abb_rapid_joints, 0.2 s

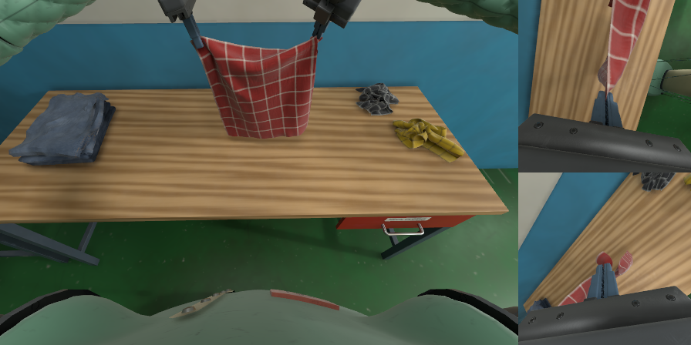R joints 94 47 -80 118 70 -88 102, 768 -156 1237, 50 3 -86, -45 -84 -29, 2. L joints 86 46 -71 104 98 -94 -29, 769 164 1212, 0 -25 -97, -100 -2 1, 2. Torso joints 746. Base. Head 0 54. Camera 138 0 1494, 57 0 -82, 0 -100 0
T_ROB_R: MoveAbsJ [94.2,47.4,-80.1,118.2,70.3,-88.2,101.8], vmax, fine, tool0;
T_ROB_R: g_MoveTo 1.6;
T_ROB_L: MoveAbsJ [86.1,45.6,-71.0,104.4,98.4,-93.8,-29.1], vmax, fine, tool0;
T_ROB_L: g_MoveTo 1.8;
Set_torso [746.0];
Set_base [0.0,0.0,0.0];
Set_head [0.0,54.4];

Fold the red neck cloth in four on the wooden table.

T_ROB_R: MoveAbsJ [93.3,47.4,-80.6,118.3,68.8,-88.6,106.0], vmax, fine, tool0;
T_ROB_R: g_MoveTo 0.0;
T_ROB_L: MoveAbsJ [87.8,44.7,-72.1,103.4,97.0,-97.0,-29.8], vmax, fine, tool0;
T_ROB_L: g_MoveTo 0.0;
Set_torso [749.5];
Set_base [0.1,0.0,0.0];
Set_head [0.1,54.3];
